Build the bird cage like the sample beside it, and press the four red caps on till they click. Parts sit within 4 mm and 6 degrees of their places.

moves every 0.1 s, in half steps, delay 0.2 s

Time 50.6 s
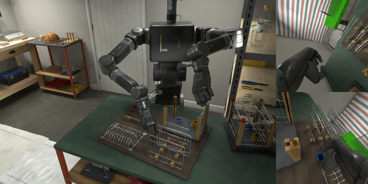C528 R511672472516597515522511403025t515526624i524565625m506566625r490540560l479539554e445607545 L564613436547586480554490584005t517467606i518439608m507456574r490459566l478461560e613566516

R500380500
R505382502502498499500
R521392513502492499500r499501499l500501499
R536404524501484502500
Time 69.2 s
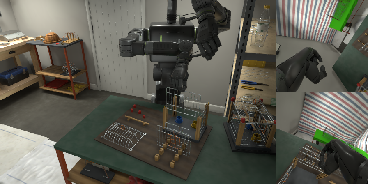C528 R546618472508597477445485418000t518539606i520552608m507545563r490543557l478541552e479575526 L564563436547586480554490584005t517467606i518439608m507456574r490459566l478461560e597545522

hold
hold
R497514497
R497528497
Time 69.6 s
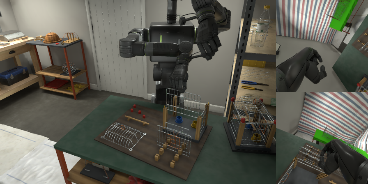C528 R546619472508597477445485418000t518539606i520552608m507545563r490543557l478541552e479576526 L564563436547586480554490584005t517467606i518439608m507456574r490459566l478461560e597545522

R497550499
R497566499
R497584499
R497594497
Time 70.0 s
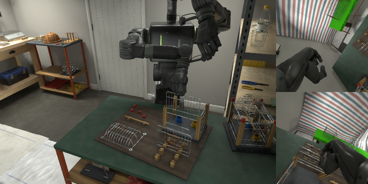C528 R546625472508597477445485418000t518539606i520552608m507545563r490543557l478541552e479578526 L564563436547586480554490584005t517467606i518439608m507456574r490459566l478461560e597545522

R499594498
R499582498
R497562499
R497544497
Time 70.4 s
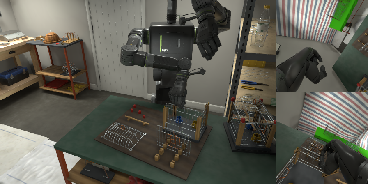C528 R546640472508597477445485418000t518539606i520552608m507545563r490543557l478541552e480587526 L564563436547586480554490584005t517467606i518439608m507456574r490459566l478461560e597545522

R497524499
R497512499
hold
hold
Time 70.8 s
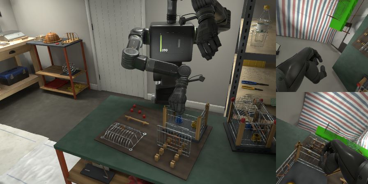C528 R546650472508597477445485418000t518539606i520552608m507545563r490543557l478541552e481592526 L564563436547586480554490584005t517467606i518439608m507456574r490459566l478461560e597545522

Rt500502499i500498499 L504504494501504502500
Rt500500501i500499500 L510506494504508505500
Rt500499500i500501500 L525512492506514510500
Rt500498500i500502500 L535516490508520514500
R498492496t500497500i500503500e504502500 L548522486511526517500
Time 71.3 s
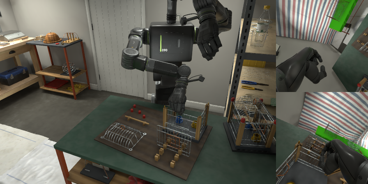C528 R546650472508597477445485418000t518539606i520552608m507545563r490543557l478541552e481592526 L565564436545587480556490582005t517467606i518439608m507456574r490459566l478461560e599546521

R497482493502500499500t500494500i499508500m500499503r500499502l500499502 L553524487512530519500
R487474479506500498500t500495501i499508500m500499507r500500504l500500503 L556524488513530521500
R476476462511500495500t500498500m500498507r500500504l500499503 L556524488513532521500
R462486436518500492500i499502500m500500506r500499503 L555524486513532521500
